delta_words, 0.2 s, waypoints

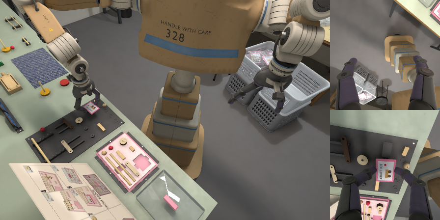R -274 702 540, 0 100 -1, 61 1 79, 39, tips 0 -27 146, 0 29 147. L 323 467 397, 0 100 0, -98 0 18, 126, tips 0 75 146, 0 -74 147. Base. Camera 757, 6 79 61, 100 -8 0

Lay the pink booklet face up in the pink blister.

R right 38 near 37 cw 1 close 15t500509498i500487497 L near 1 tipaway 0 B500500500
